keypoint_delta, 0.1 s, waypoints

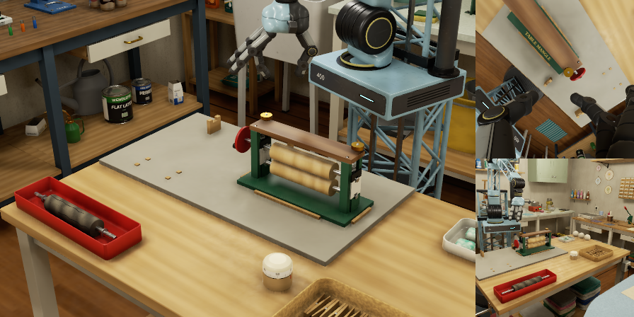R 97 641 1668, -4 100 0, -100 -4 -8, 60, tips 0 -43 176, 30 124 157, 0 40 178, -30 125 157. Base. Camera 936, -1 47 88, 100 2 0

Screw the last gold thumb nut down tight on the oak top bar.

done
